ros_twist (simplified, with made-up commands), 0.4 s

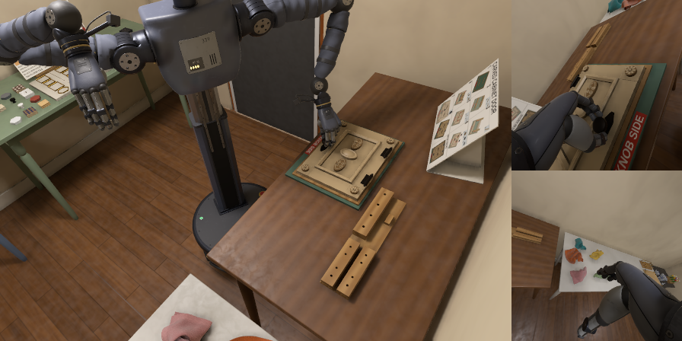R 401 -300 563, 0 0 -100, 100 0 0, 96, tips 15 -12 123, 21 106 124, 4 106 125, -13 107 122, -28 104 102. L 287 389 64, 0 1 -100, -100 7 0, 28, tips 15 -24 125, 24 -67 125, 7 -67 126, -10 -40 57, -22 -41 52. Base. Camera 1214 -179 1052, -67 18 -72, 37 92 -11

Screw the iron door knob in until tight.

right_twist: {linear: {x: 0.000, y: 0.000, z: 0.000}, angular: {x: 0.00, y: 0.00, z: 0.00}}
right_gripper: {position: 0.096}
right_thumb: {thumb_x: 0.000, thumb_y: 0.000, thumb_z: 0.000}
right_index: {index_x: 0.000, index_y: 0.000, index_z: 0.000}
right_middle: {middle_x: 0.000, middle_y: 0.000, middle_z: 0.000}
right_ring: {ring_x: 0.000, ring_y: 0.000, ring_z: 0.000}
right_little: {little_x: 0.000, little_y: 0.000, little_z: 0.000}
left_twist: {linear: {x: -0.002, y: 0.002, z: -0.001}, angular: {x: 0.00, y: -0.02, z: 1.91}}
left_gripper: {position: 0.035}
left_thumb: {thumb_x: 0.001, thumb_y: 0.010, thumb_z: 0.001}
left_index: {index_x: 0.000, index_y: -0.008, index_z: 0.000}
left_middle: {middle_x: 0.000, middle_y: -0.007, middle_z: 0.000}
left_ring: {ring_x: 0.000, ring_y: 0.000, ring_z: 0.000}
left_little: {little_x: 0.000, little_y: 0.000, little_z: 0.000}
cmd_vel: {linear: {x: 0.000, y: 0.000}, angular: {z: 0.000}}
